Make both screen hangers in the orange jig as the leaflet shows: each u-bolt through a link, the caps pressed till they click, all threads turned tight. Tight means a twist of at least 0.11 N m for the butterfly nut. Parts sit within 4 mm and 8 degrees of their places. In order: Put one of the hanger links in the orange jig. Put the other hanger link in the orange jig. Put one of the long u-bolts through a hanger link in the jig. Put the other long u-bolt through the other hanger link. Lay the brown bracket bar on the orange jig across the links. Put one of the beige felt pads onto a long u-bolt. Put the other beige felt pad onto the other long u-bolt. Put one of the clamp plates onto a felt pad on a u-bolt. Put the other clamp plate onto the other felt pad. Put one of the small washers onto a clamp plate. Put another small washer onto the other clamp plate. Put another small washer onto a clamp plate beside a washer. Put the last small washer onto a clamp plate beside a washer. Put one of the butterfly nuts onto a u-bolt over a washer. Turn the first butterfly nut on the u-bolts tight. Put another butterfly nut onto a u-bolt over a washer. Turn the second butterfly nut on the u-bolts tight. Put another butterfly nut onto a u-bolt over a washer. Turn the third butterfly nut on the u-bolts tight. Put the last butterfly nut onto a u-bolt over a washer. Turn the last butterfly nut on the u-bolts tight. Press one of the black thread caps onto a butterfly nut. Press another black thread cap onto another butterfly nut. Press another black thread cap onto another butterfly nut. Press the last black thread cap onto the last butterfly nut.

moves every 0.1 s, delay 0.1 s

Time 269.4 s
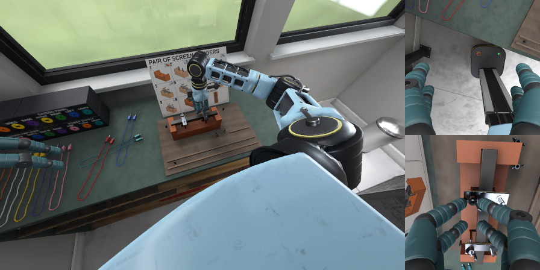C559 R498624365501600500525500403014t519485631i519515631m481515631r481485631e567575333 L415563266500600500580500560112t519566631i519434631m481434631r481566631e389522196 E464558

R503499511501578500500
R505499511501579500500
R507499509501579500500
R509499508500579501500
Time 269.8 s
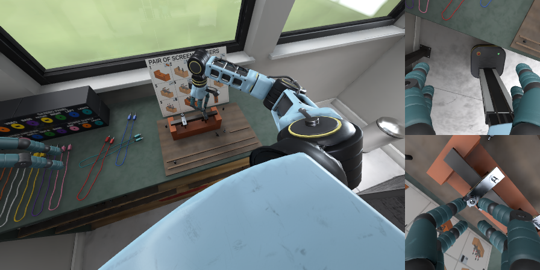C559 R499624369501600500436500423014t519485631i519515631m481515631r481485631e565577333 L415563266500600500580500560112t519566631i519434631m481434631r481566631e389521196 E464558

R511500505500579501500
R513500503500578500500
R513499500500578500500
R513499498500578500500t499500501
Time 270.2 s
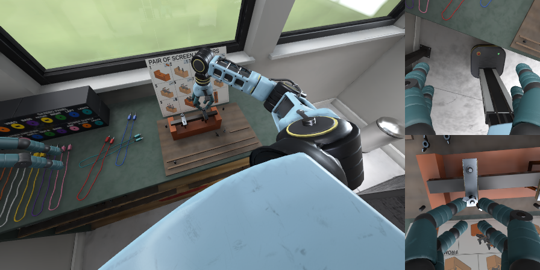C559 R502624371500600500400500496014t519485631i519515631m481515631r481485631e567579331 L415563266500600500580500559112t519566631i519434631m481434631r481566631e389521196 E464558

R512499495501579500500
R511499493500579500500
R510499491500579500500t500501500
R508500490500575500500
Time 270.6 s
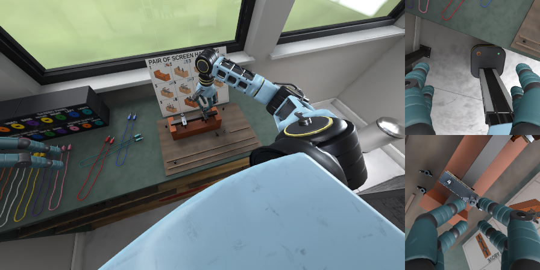C559 R505624369500600500430500572015t518484632i519515631m481515631r481485631e569581329 L415563266500600500580500560112t519566631i519434631m481434631r481566631e389521196 E464558

R505499492500556500500t501501499
R503497495500529500500
R499495501500489500500
R496493505500456500500i500499499
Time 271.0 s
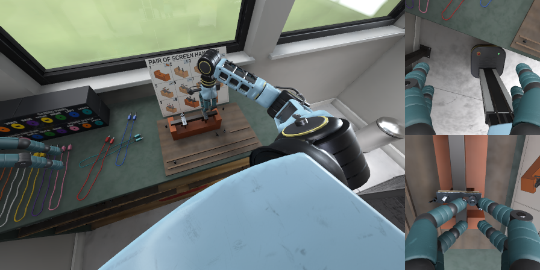C559 R507624368500600500468500595015t518485631i519516631m481515631r481485631e570583327 L415563266500600500580500560112t519566631i519434631m481434631r481566631e389521196 E464558

R493491508500433499500
R492491507500422500500
R490492506500418500500i500500501
R489493504500417500500i500501501
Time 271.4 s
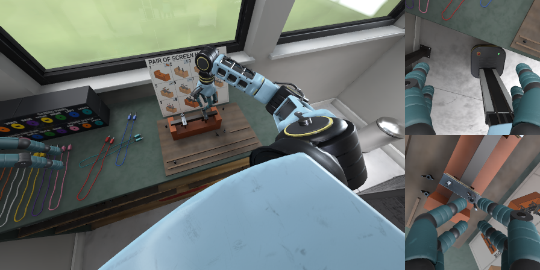C559 R504621370500600500411500545013t519485631i519514630m481515631r481485631e568580330 L415563266500600500580500559112t519566631i519434631m481434631r481566631e389521196 E464558

R488495501500417500500
R487497498500416500500
R488499494500416500500
R489499492500416500500
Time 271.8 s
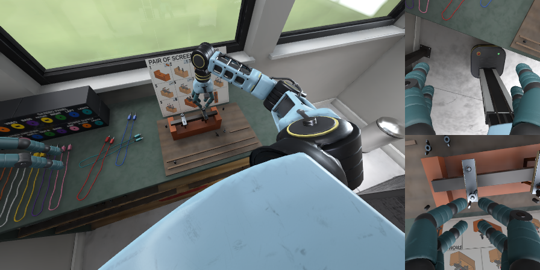C559 R500620370500600500409500459014t519485631i519515631m481515631r481485631e565577332 L415563266500600500580500559112t519566631i519434631m481434631r481566631e389521196 E464558

R491499490500416500500
R493500488500417500500
R496500487500417500500
R499502486500417500500
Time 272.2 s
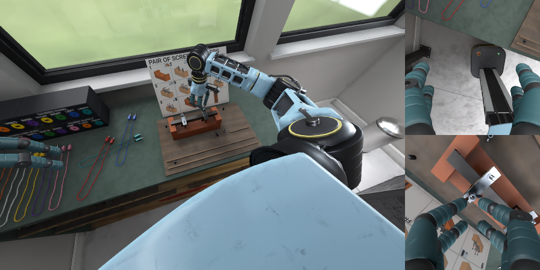C559 R498620367500600500475500403014t519485631i519515631m481515631r481485631e565575333 L415563266500600500580500559112t519566631i519434631m481434631r481566631e389521196 E464558

R503508486500416500500
R504513487500420500500
R504512490499441500500
R503507494500465500500
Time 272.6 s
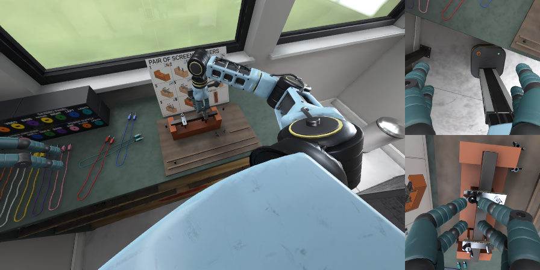C559 R498623364500600500555500417014t519485631i519515631m481515631r481485631e568574333 L415563266500600500580500560112t519566631i519434631m481434631r481566631e389521196 E464558

hold
R501501499500495500500
hold
hold
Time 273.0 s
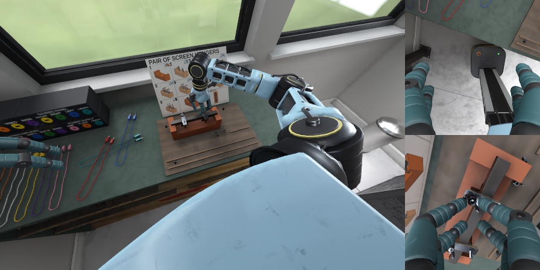C559 R499624363500600500566500425014t519485631i519515631m481515631r481485631e569574333 L415563266500600500580500560112t519566631i519434631m481434631r481566631e389521196 E464558

hold
R499499503500525500500e496500501
R497499506500550500500
R497499510500571500500
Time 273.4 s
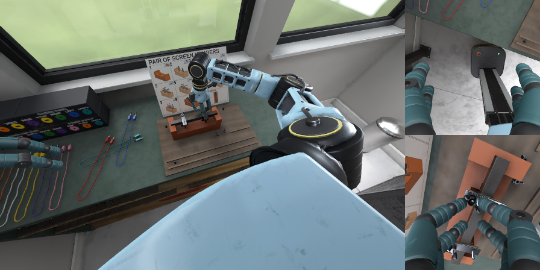C559 R498624364500600500550500414014t519485631i519515631m481515631r481485631e568574333 L415563266500600500580500559112t519566631i519434631m481434631r481566631e389521196 E464558

R497499511501579500500
R501499512501582500500
R503499511501583500500
R506499510501584500500i500499499
